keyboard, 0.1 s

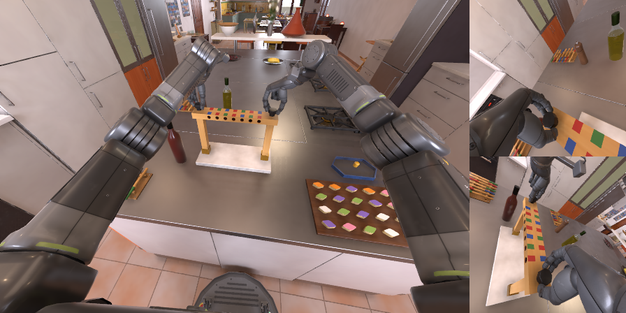R 152 310 571, 0 100 0, -74 0 68, 30, tips 15 24 124, 24 69 126, 6 68 126, -10 40 66, -21 39 60. L -153 313 618, 1 100 0, 74 0 -67, 30, tips 15 -24 125, 24 -69 125, 6 -69 125, -10 -41 66, -21 -39 59. Base. Head 4 45. Camera 607, 0 71 70, 100 0 0

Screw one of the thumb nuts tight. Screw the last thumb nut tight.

R> e4 x16 thumb 0 1 0 L> e4 x16 middle 0 -1 0
